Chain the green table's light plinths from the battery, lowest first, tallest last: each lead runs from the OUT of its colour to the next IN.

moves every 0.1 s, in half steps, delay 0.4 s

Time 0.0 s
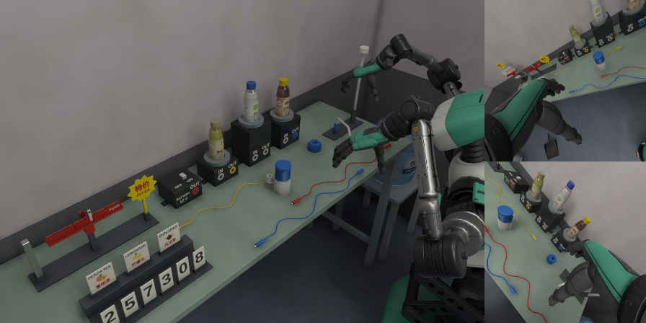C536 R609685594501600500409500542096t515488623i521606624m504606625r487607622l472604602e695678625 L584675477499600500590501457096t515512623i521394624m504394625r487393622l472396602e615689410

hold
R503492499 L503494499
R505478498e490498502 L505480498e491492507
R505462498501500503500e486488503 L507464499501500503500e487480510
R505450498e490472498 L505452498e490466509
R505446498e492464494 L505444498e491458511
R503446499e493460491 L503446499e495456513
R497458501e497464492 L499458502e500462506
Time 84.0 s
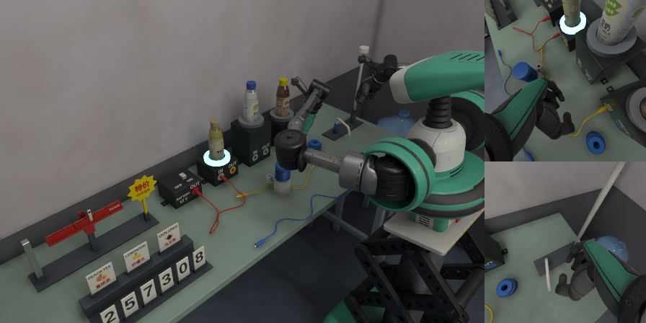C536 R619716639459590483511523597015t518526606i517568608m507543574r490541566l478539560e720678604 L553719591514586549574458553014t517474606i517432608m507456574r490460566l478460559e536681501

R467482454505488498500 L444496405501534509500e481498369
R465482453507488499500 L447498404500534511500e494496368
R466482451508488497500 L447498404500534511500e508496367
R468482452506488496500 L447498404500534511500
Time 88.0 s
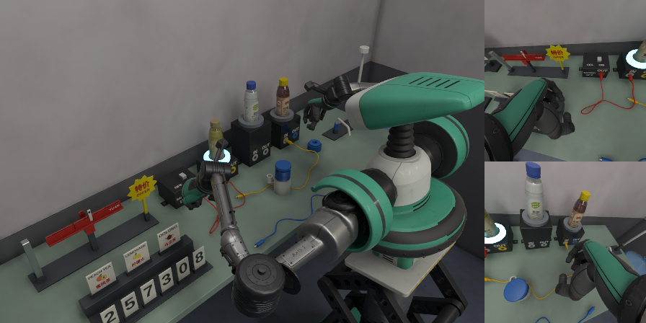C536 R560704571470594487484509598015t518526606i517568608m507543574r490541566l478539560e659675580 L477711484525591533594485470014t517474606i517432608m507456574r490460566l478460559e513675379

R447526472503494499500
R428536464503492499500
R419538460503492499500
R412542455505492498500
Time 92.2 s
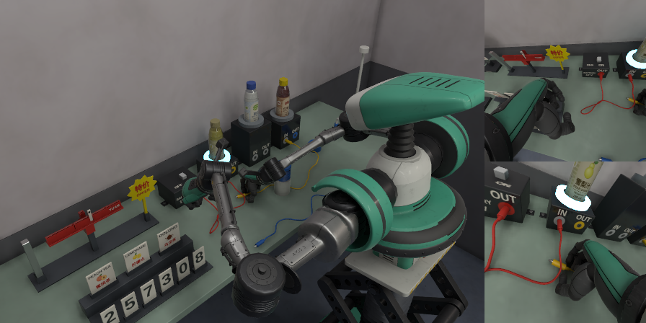C536 R505762543476597491465500594015t518526606i517568608m507543574r490541566l478539560e600697564 L477711484525591533594485470014t517474606i517432608m507456574r490460566l478460559e513675379

hold
R502500501
hold
R500500500
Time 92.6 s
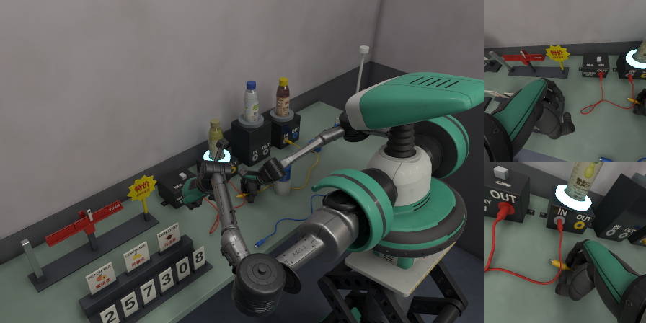C536 R505761543476597491465500594014t517526606i517567608m507543574r490541566l478539560e600697564 L477711484525591533594485470014t517474606i517432608m507456574r490460566l478460559e513675379

R494498498
R487498495
R483498493
R482498492
R483498493
R485500494t501501499
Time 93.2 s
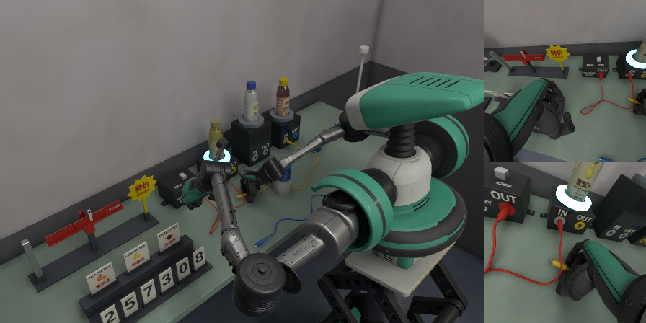C536 R504761542476597491465500594014t517526607i517567608m507543574r490541566l478539560e599696563 L477711484525591532594485470014t517474606i517432608m507456574r490460566l478460559e513675379

R490500498
R498498499
R507498503
R513500505
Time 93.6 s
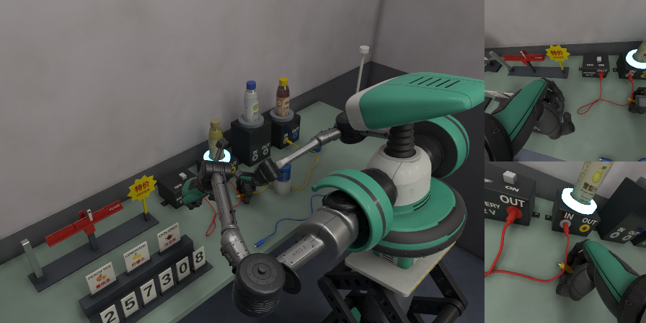C536 R501761541476597491465500594014t517526607i517567608m507543574r490541566l478539560e596697560 L477711484525591533594485470014t517474606i517432608m507456574r490460566l478460559e513675379

R513500505
R509500504
hold
R502502501500498500500
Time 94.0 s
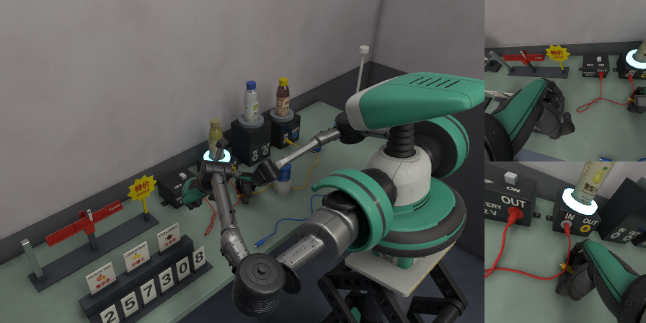C536 R502761541476597491465500594014t517526606i517567608m507543574r490541566l478539560e597697561 L477711484525591533594485470014t517474606i517432608m507456574r490460566l478460559e513675379

hold
hold
hold
Rt500505500i500495500
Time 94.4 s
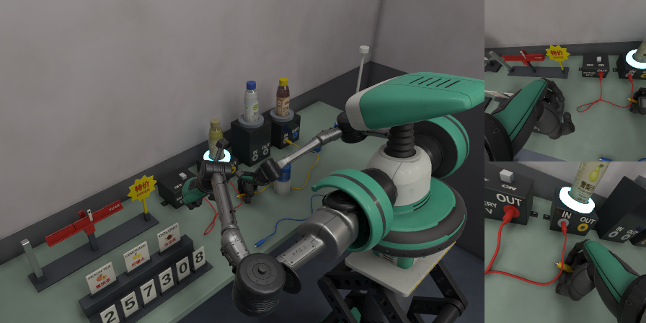C536 R503761542476597491464500593014t517527606i517567608m507543574r490541566l478539560e598697562 L477711484525591533594485470014t517474606i517432608m507456574r490460566l478460559e513675379

hold
Ri501495500
Ri501495500
Ri501495500
Rt500502500i500495500
Rt500503500i500495500
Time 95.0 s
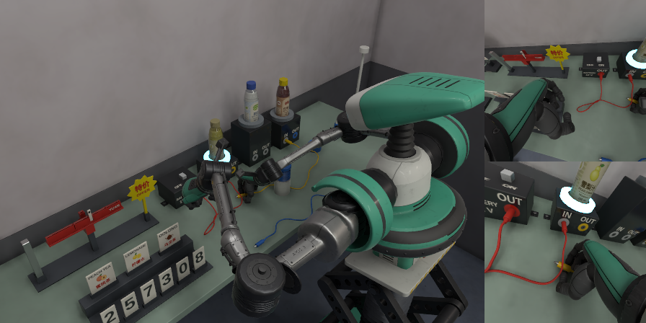C536 R503762541476597491464500593008t518530606i518563608m507543574r490541566l478539560e598697562 L477711484525591533594485470014t517474606i517432608m507456574r490460566l478460559e513675379

Ri499500500
Rt500502499i500497498m500500499
Rt500506497i501494496m500500497r500500497l501501498
Rt501508496i502491495
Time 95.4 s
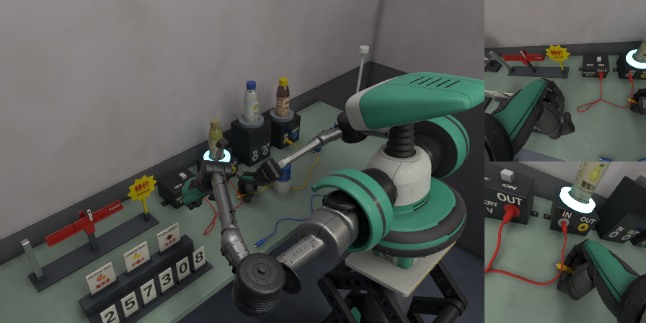C536 R503762542476597491464500593003t518532606i518558608m507543574r490541566l478539560e598697562 L477711484525591533594485470014t517474606i517432608m507456574r490460566l478460559e513675379

Ri502492496m500500497r500500497l501501497
R500498500t501507497m500500497r500500497
Rm500500497l500500498
Rm500500497r500500497l500500498
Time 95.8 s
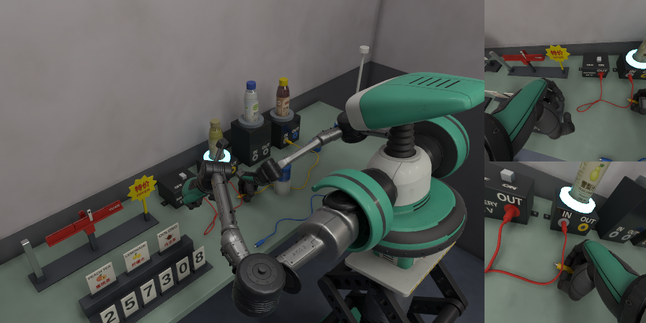C536 R503762541476597491464500593001t517534606i519557607m507544572r490541564l479539558e598697562 L477711484525591533594485470014t517474606i517432608m507456574r490460566l478460559e513675379

hold
Rt501507497m500500497r500501497l500501498
R503498503500510500500
R509496510500524500500i501492496m500500497r500501497l500501498
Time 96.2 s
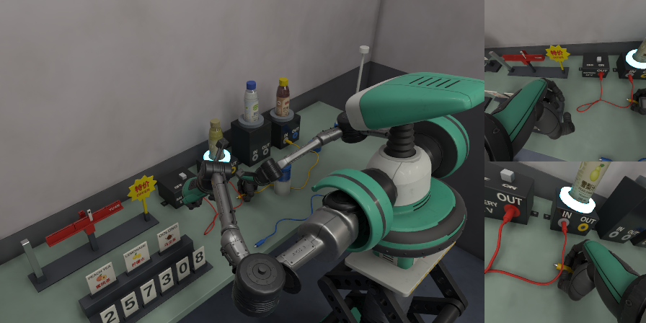C536 R503762542476597491464500593001t518534606i520557607m507544569r490541561l479540556e598697562 L477711484525591533594485470014t517474606i517432608m507456574r490460566l478460559e513675379

R509494510500532500500
R504494510500534500500i500492496m500501498r500501498l500501498
R502496510500536500500
R501498507500536500500
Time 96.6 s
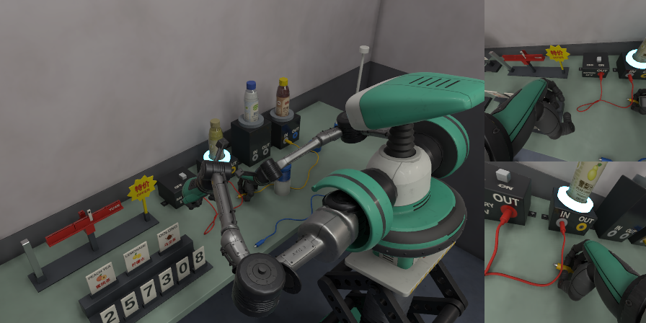C536 R504761543475597493472500596001t518534606i520556607m507544565r490542558l478541553e597697561 L477711484525591533594485470014t517474606i517432608m507456574r490460566l478460559e513675379

R500498504500536500500
R500496504500536500500
R500496504500534500500
R500494504500534500500
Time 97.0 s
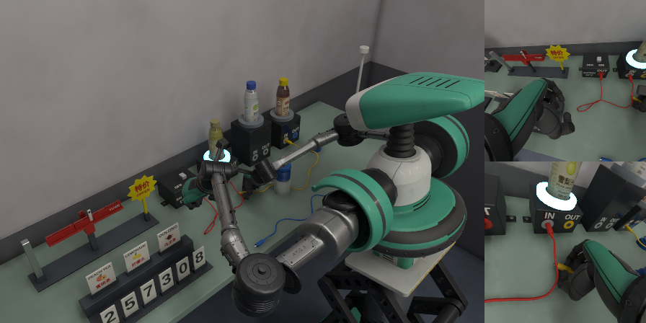C536 R504760545474597499498500600001t517534606i519556608m507545563r490542556l478542551e593698557 L477711484525591532594485470014t517474606i517432608m507456574r490460566l478460559e513675379

R498492504500536500500
R497488501497536501500
R498480499492532503500
R496470498487530505500e489484491
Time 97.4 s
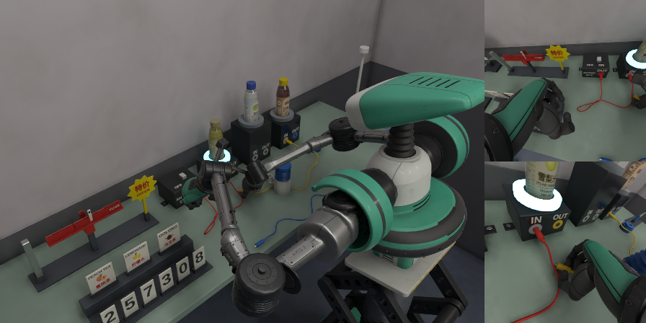C536 R504760546475597506524501597001t517534606i519556608m507545563r490542556l478542551e588699551 L477711484525591532594485470014t517474606i517432608m507456574r490460566l478460559e513675379

R494464500485530509500e489472495
R489464495482528512500e492470499
R487468490479524515500e494472504
R483474489478522517500e498476506
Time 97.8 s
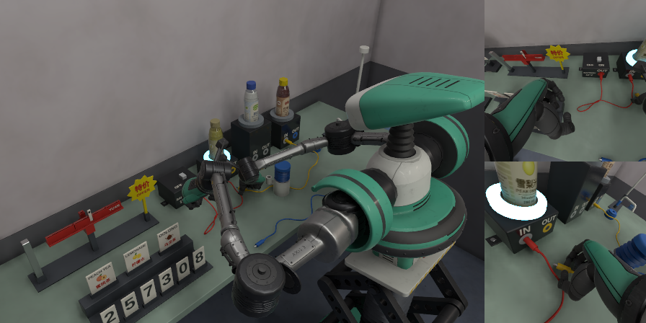C536 R503756546474596507547507588001t517534606i519556608m507545563r490542556l478542551e584697546 L477711484525591533594485470014t517474606i517432608m507456574r490460566l478460559e513675379

R479478487479520519500e500484506
R477486482477518519500e502492505
R477496482479514519500e501494507
R476502484482512518500e504498506
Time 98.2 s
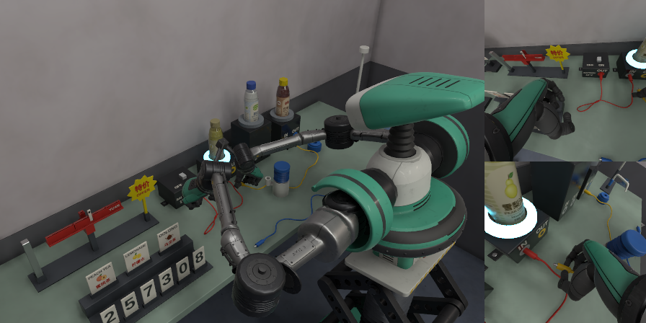C536 R500749544465594499561524575001t517534606i519556608m507545563r490542556l478542551e583691547 L477711484525591533594485470014t517474606i517432608m507456574r490460566l478460559e513675379

R483504489486508514500e503502503
hold
hold
R501500498
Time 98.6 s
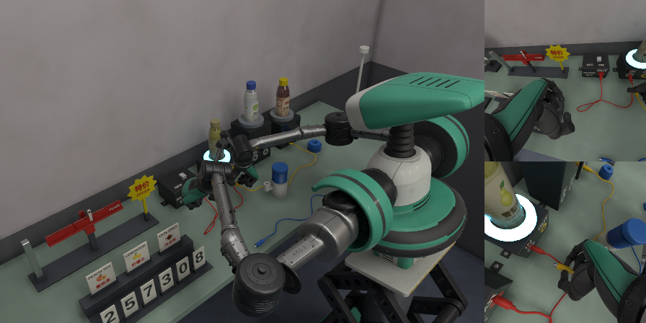C536 R495747540452587489564543563001t517534606i519556608m507545563r490542556l478542551e583690548 L477711484525591533594485470014t517474606i517432608m507456574r490460566l478460559e513675379

hold
hold
R500500504
R498504525497500501500
R497508549495502502500
